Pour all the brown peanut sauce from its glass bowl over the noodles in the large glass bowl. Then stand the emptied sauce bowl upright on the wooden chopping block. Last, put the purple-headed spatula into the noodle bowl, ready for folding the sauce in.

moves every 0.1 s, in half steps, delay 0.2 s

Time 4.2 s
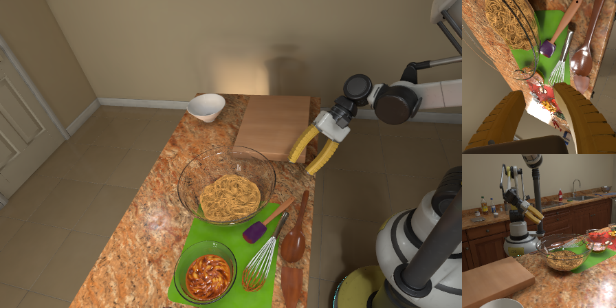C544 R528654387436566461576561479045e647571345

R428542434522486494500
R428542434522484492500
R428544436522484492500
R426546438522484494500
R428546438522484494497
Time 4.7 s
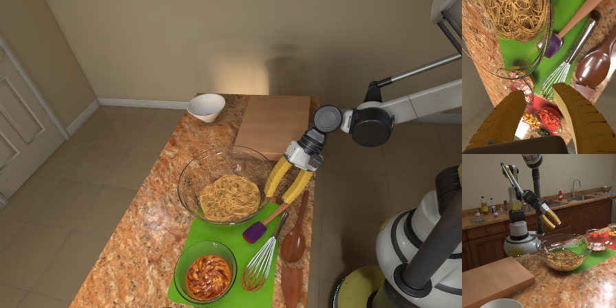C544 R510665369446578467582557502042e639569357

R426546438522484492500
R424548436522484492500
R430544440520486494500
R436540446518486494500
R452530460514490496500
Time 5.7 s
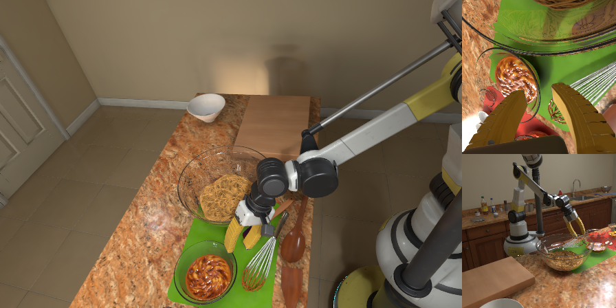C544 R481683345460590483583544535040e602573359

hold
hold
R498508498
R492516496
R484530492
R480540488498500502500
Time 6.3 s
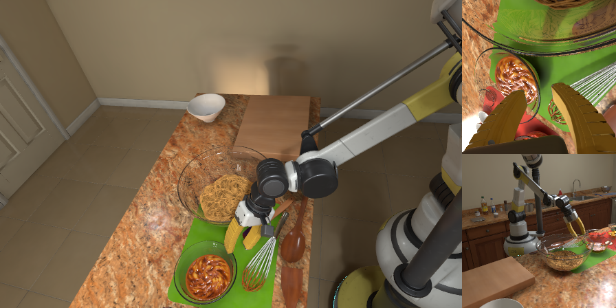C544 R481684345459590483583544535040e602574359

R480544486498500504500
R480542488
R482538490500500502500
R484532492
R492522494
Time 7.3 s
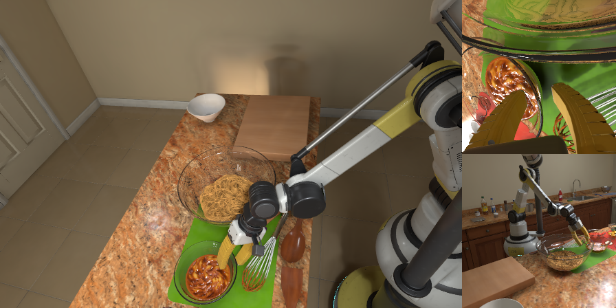C544 R474699341457589482582546535040e587580358

hold
hold
hold
hold
hold
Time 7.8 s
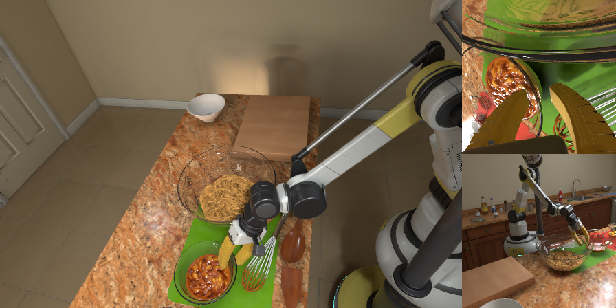C544 R474699341457588482581547535024e588580358

hold
hold
hold
R500500500498502504500
R500498500494502510500
R500496500490502518500
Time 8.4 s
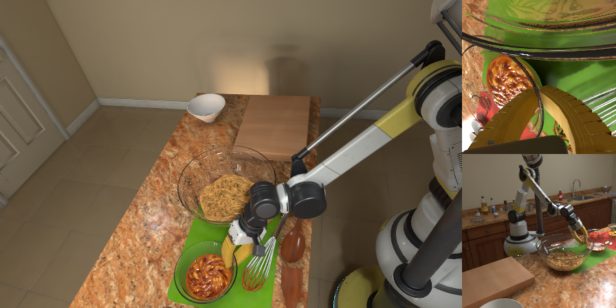C544 R474698341456588482581547535002e588580358

R498494500488502526500
R498490500486504532500
R498486502486504534500
R500478502486502534500
R500468502486498534500
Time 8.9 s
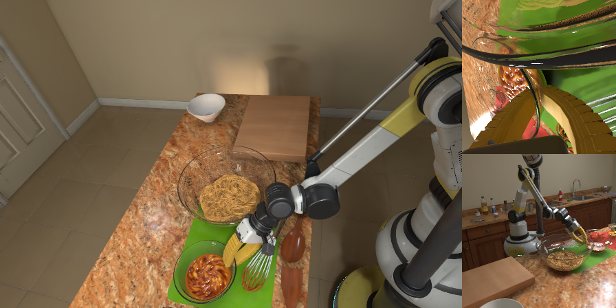C544 R473697340439575475570566528003e589579359

R502452502488496530500
R502436506490492526500
R504420512492488520500
R506410522492488516500
R508412534494488510500
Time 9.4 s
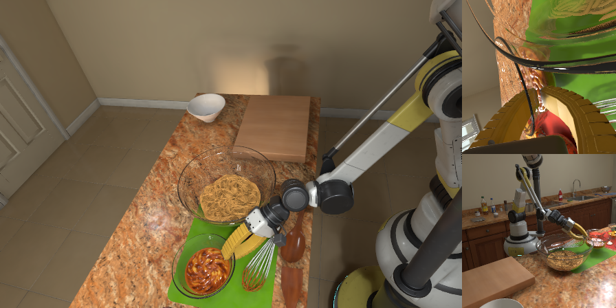C544 R473686341425556465551583523007e592577361

R512416542496490508500
R514426554498490506500
R518436562500492506500
R520448570500492504500
R522460576500492502500
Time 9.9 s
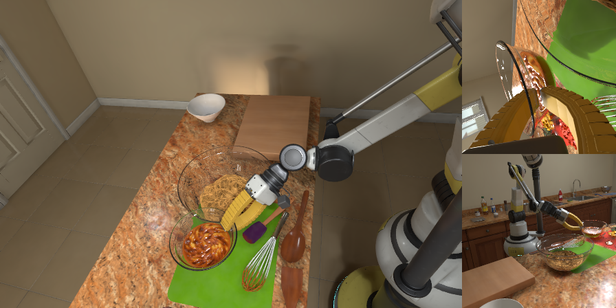C544 R476665352427552456545585527007e608572364

R524476580500494502500
R528488586500494500500
R532494590502494500500
R532498594502494498500
R532500594502496498500
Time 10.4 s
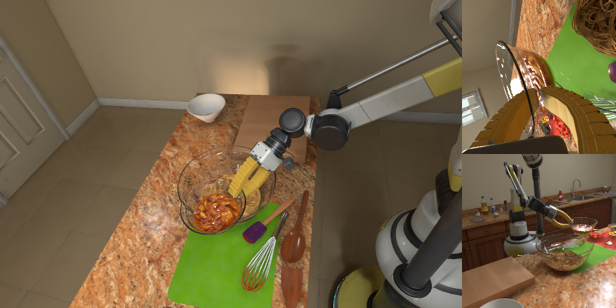C544 R483658373432554451544584531007e614571367

R532500594502494498500
R532500594502494500500
R532500594502494498500
R532502592502494498500
R532500592502494498500
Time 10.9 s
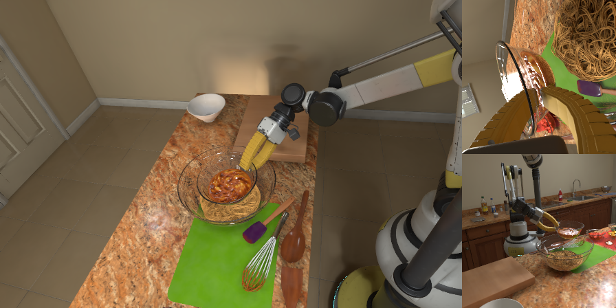C544 R491658397437557448544582537007e611572374

R532500596502494498500
R532500596502494498500
R532500590500494498500
R530500580500496498500
R522500562500498500500
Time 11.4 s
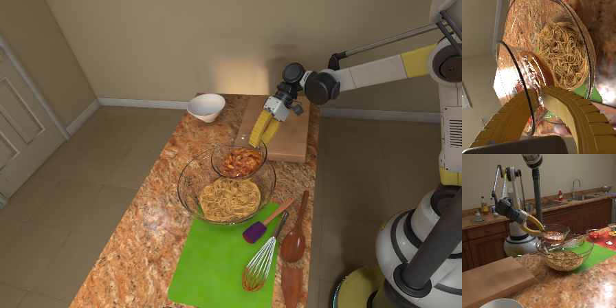C544 R500658422442561446544579542007e607575384

R514500538500498500500
R506500518
hold
R500498500498500504500
hold
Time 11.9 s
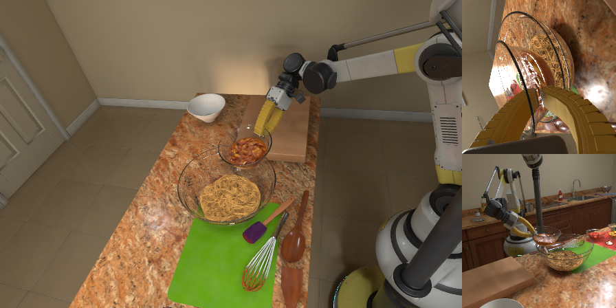C544 R504658433445563445545578544007e605578391

R502498500496500504500
hold
hold
R496492502502498498500
R492486504508494492500
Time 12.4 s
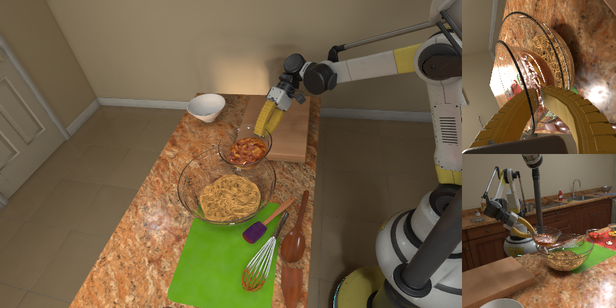C544 R504659433444562445544578544007e605578391

R486482506516490486500
R484478508522488482500
R480480508526488480500
R480484506526488480500
R480486504528486480500
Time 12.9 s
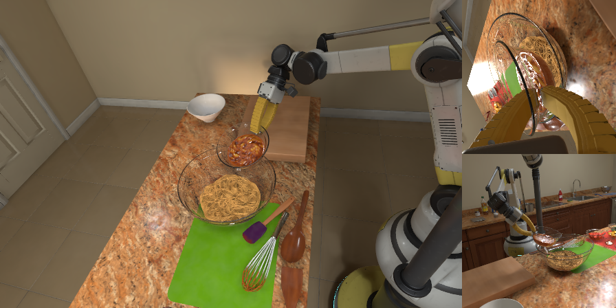C544 R501655435458576451550565558006e603578390

R480488504526486482500
R480492502526488484500
R478494500526488484500
R480494498526488486500
R482494498524490486500
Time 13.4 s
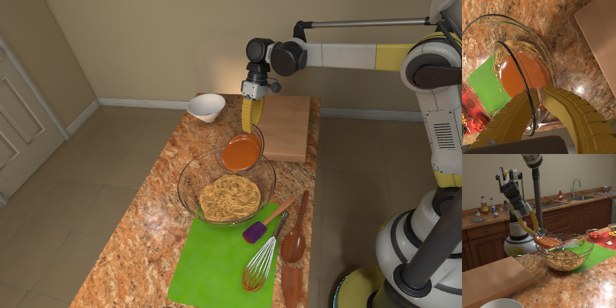C544 R495654436479593470551536578006e597580388

R484494498524490488500
R482494498524488488500
R482496496524488488500
R482494494526490488500
R482494492526490488500
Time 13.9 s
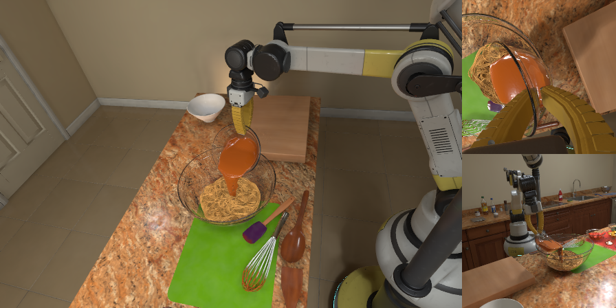C544 R490653436495600492546509588005e590582385

R482492490526488488500
R482492490526488490500
R482492490528490490500
R484490488528490490500
R482490486528490490500
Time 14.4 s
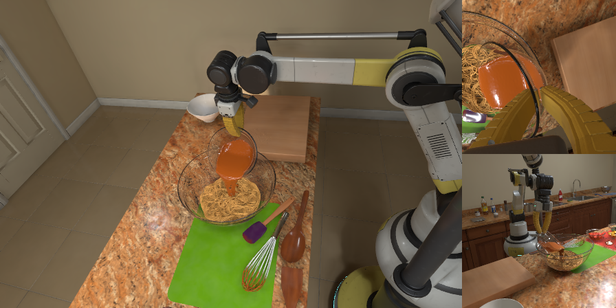C544 R485652434505598517536482591003e585583380

R484488482530490490500
R486486478532492490500
R488482474534494490500
R488478472536496490500
R488478470538496490500
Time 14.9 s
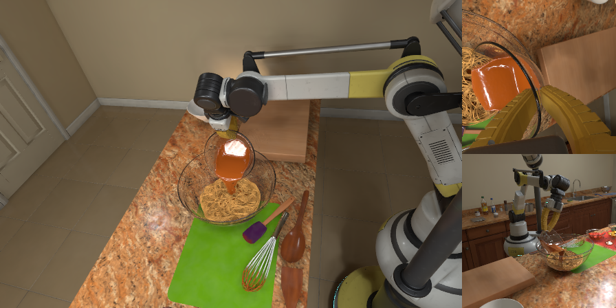C544 R481650429512589545526454585002e581584374

R488478470538496488500
R488480470538496490500
R488482470538496490500
R490484468538498490500
R490486464538498490500
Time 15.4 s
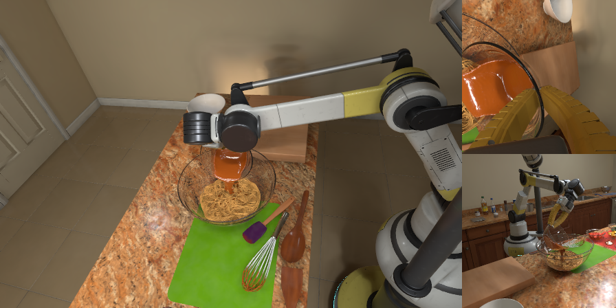C544 R478645422517567572517426565002e577586366

R490488464538500490500
R492490464538500490500
R490492462540500490500
R492492462538500492500
R492492466534502492500
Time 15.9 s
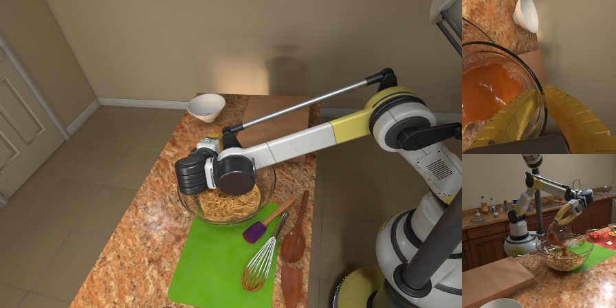C544 R475642413521536591509407535002e570592358

R494494470532502494500
R494496478524500494500
R498496482518500496500
R500498490510500498500
R498500496508500498500
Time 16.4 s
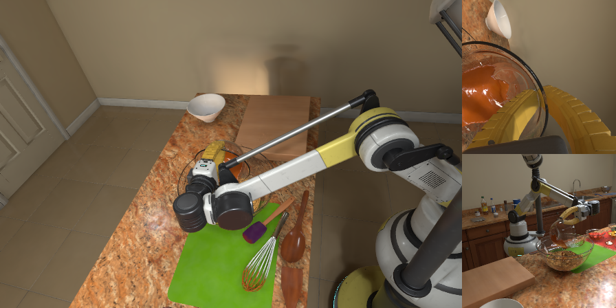C544 R473641405522509597503400509002e563599353

R498498498506500498500
R500498496506500498500
R500498496506500498500
R500498496506500498500
R500500496506500498500
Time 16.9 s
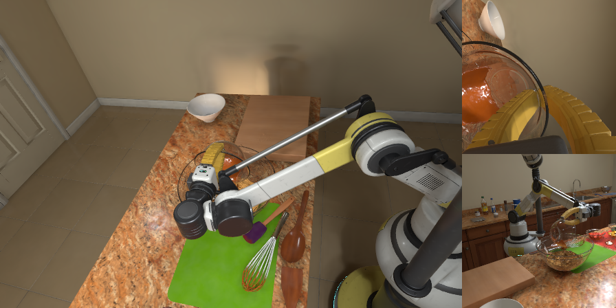C544 R473641403523503597501400503002e561601352

R500498494506500498500
R500498494506500498500
R498498496
R498498496506500500500
R500498496506500500500
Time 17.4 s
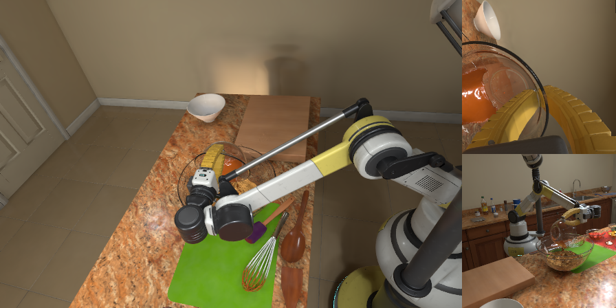C544 R473641402523499597499400499002e560603351

R500500496506500498500
R500500496504500498500
R500498496506500498500
R500498496
R498498496506500500500
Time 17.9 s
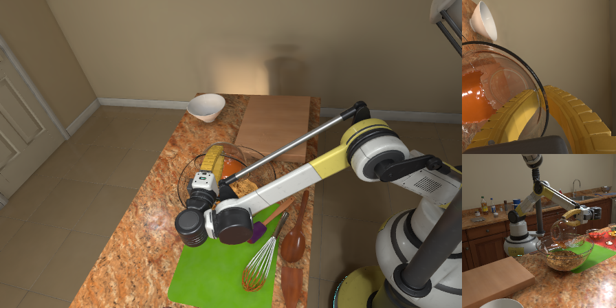C544 R473641401523495597499400495002e559604351

R498498496506500500500
R500498496506500498500
R500498496
R500500496504500500500
R500500496506500500500
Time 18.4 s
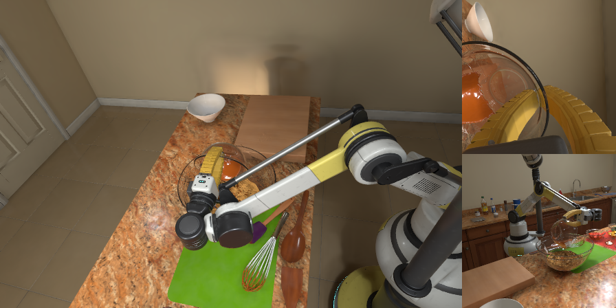C544 R472641400523491597498400491003e558605350

R500498496506500498500
R500498496506500498500
R500500496
R500500496506500500500
R500498496506500498500
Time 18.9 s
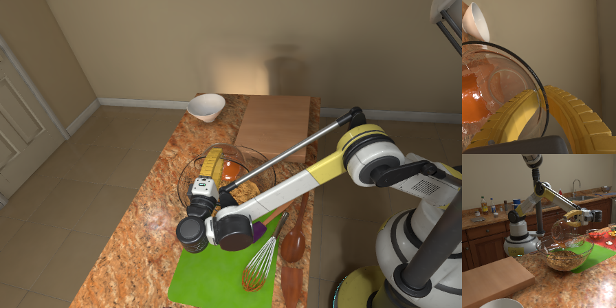C544 R472641399522487597497401487003e557607350

R500498496506500498500
R500498496506500498500
R500498496
R500498498504500500500
hold
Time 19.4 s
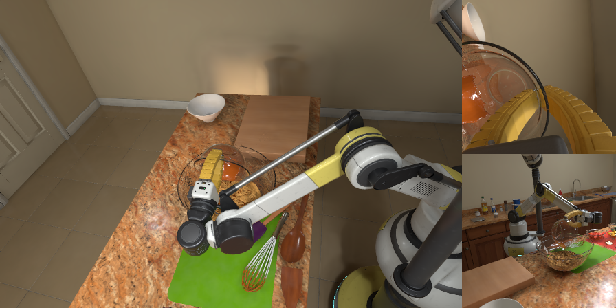C544 R472641398522483596496401483003e556608350

hold
hold
hold
hold
hold
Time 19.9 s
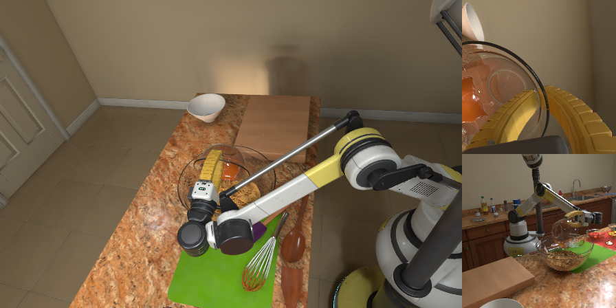C544 R472641398522482596496402483003e556608349

hold
hold
hold
hold
hold
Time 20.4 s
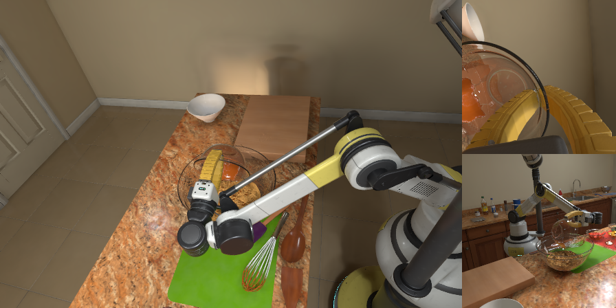C544 R472641398522482596496402483003e556608349

hold
hold
hold
hold
hold
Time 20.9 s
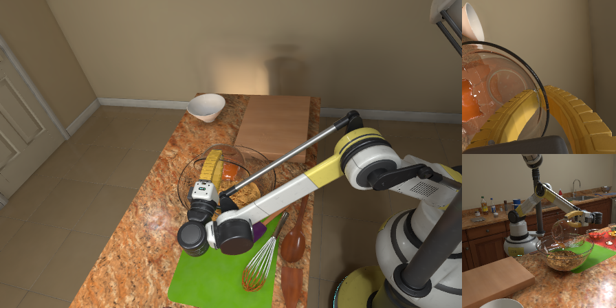C544 R472641398522482596496402483003e556608349

hold
hold
hold
hold
hold
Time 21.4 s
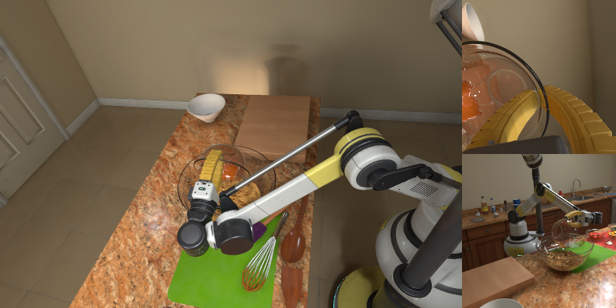C544 R472641398522482596496402483003e556608349

hold
hold
hold
hold
hold
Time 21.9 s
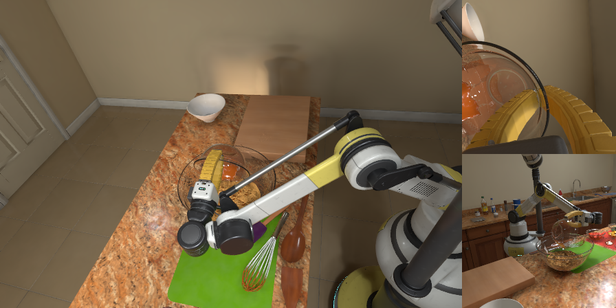C544 R472641398522482596496402483003e556608349

hold
hold
hold
hold
hold
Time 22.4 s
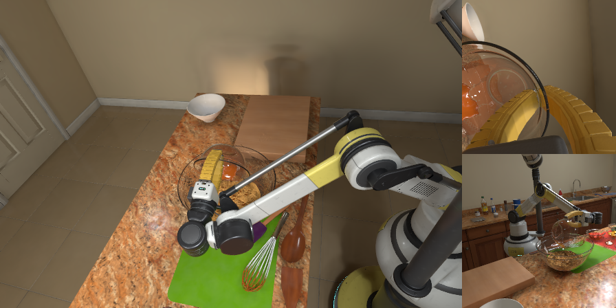C544 R472641398522482596496402483003e556608349

hold
hold
hold
hold
R504496508494502502500
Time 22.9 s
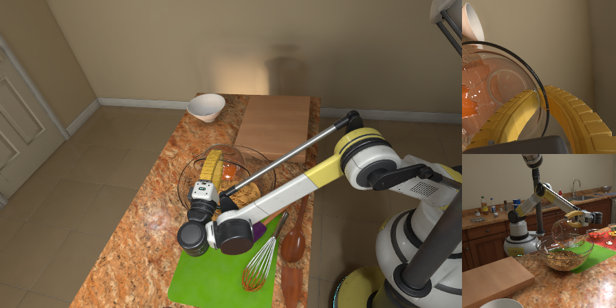C544 R472641398522482596496402483003e556608349

R510494520486506506500
R516490532478508510500
R520490540470510512500
R522488544466510512500
R524488544466510512500
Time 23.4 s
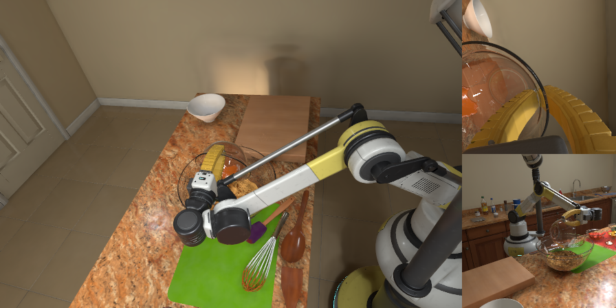C544 R474641402527496596501400496002e557605351

R524488544466510514500
R522488544466512514500
R522488544468510514500
R520488544468510514500
R524486544466510514500
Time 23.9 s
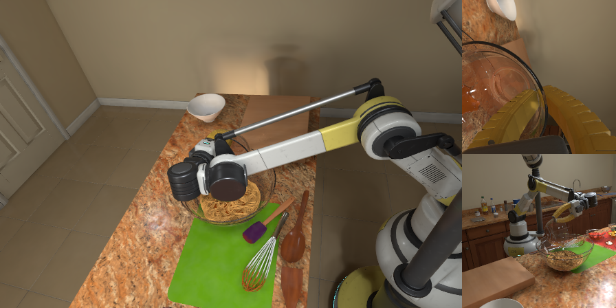C544 R480638414535530589514405527002e565596358

R522488542466510512500
R524490540468510514500
R526490536468512516500
R530492532470514518500
R532494528472514520500
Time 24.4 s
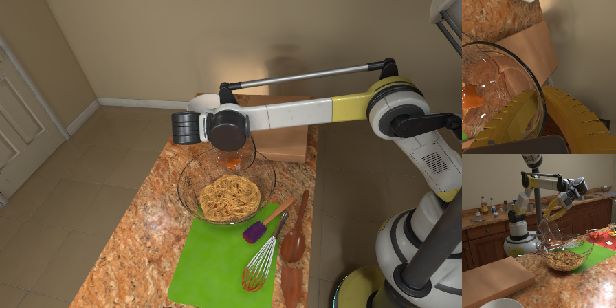C544 R486636425537560571529420552002e571591366

R536496524472514522500
R538496522472516524500
R538496522472518524500
R536496520472516522500
R538496520472516522500
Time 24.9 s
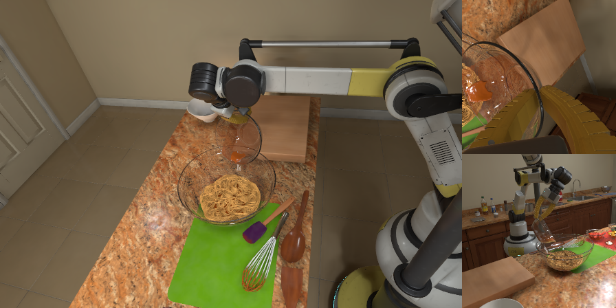C544 R495635432531582547551443565002e581584373

R538496522472516522500
R538500528474516524500
R538506536474516524500
R540512546476518526500
R540520556478518528500
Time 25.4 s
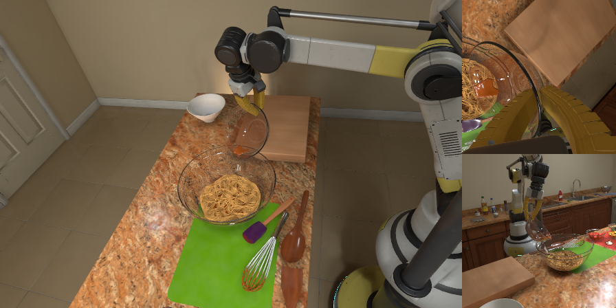C544 R504635439518596521569472566002e592579378

R540528566480516528500
R542532576480516528500
R542536582482518530500
R540540586484520530500
R542540586484518530500
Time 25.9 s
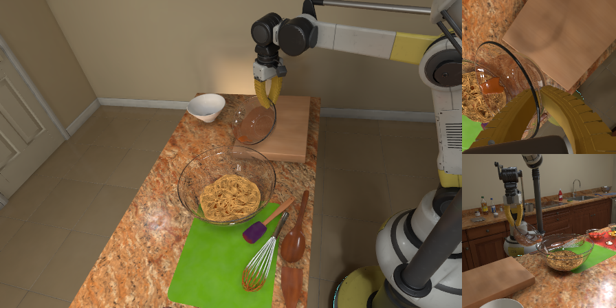C544 R515643456495600500582504557003e602576383

R542540588482518530500
R542540588482518532500
R540542584484518532500
R534542570486518532500
R528546558486518532500
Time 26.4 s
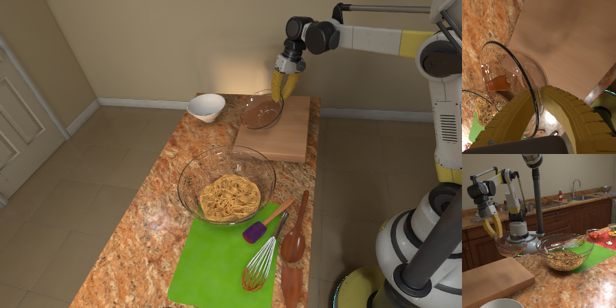C544 R526654479467594488585535540004e608578394

R520548544488518532500
R514550530490518532500
R508554516490518534500
R504554508490516534500
R502550504492512526500
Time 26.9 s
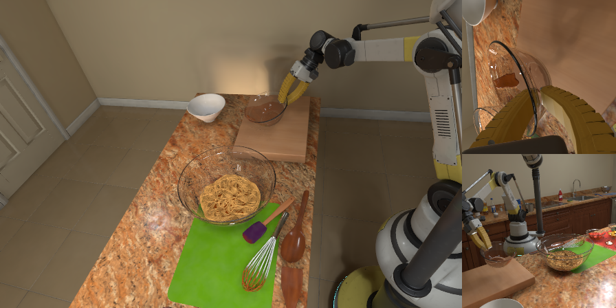C544 R531668491440579486576561521005e611582404

R502548504494510520500
R504546506
R506542508
R506534508500500500500
R506526506
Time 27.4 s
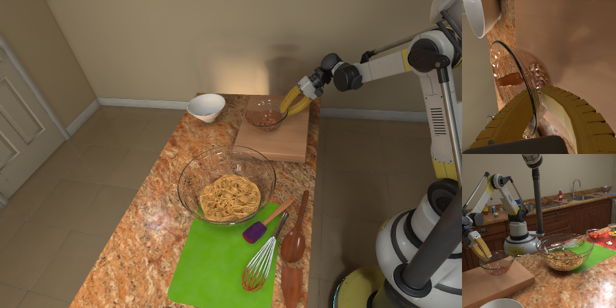C544 R532681493426566488566575511005e612586411

R504518502500502500500
R502512502
R500504500500500500500
hold
R500498500
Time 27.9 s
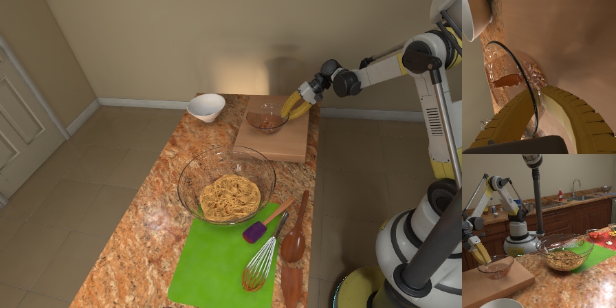C544 R533687494427567489566574511004e611589414

hold
R500498500498500504500
R500500500498500502534
hold
hold
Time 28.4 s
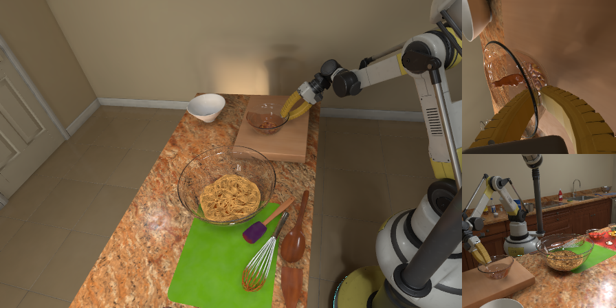C544 R532687494427567489566574510004e611589415

hold
hold
hold
hold
hold
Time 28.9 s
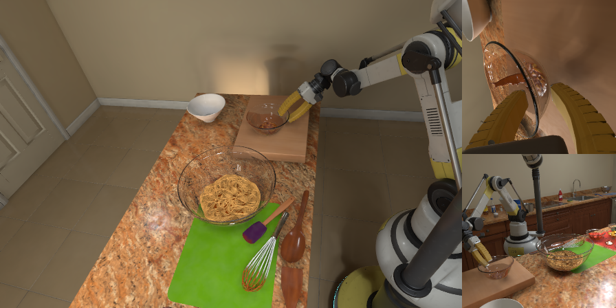C544 R532687494427567489566574510040e611589415

hold
hold
hold
hold
hold
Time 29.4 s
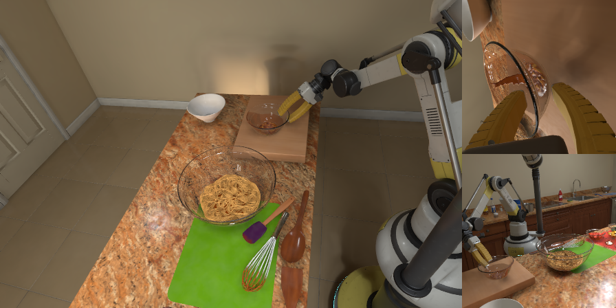C544 R533687494427567488566574510041e611589415

R510482502
R522462502
R536444496498502498500
R538440488496504498500
R530452468490506494500
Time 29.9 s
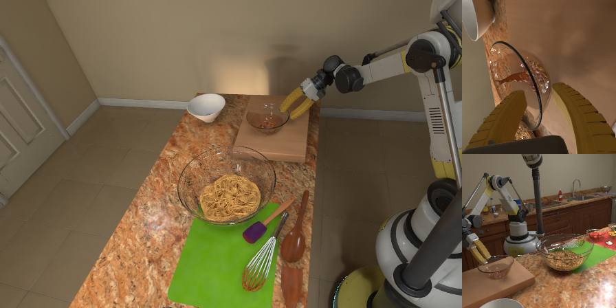C544 R536682494427567488566574510041e613587413

R516472444484508490497
R500496420478512486500
R490512406476516484500
R486520400474516482500
R484522398474516482500
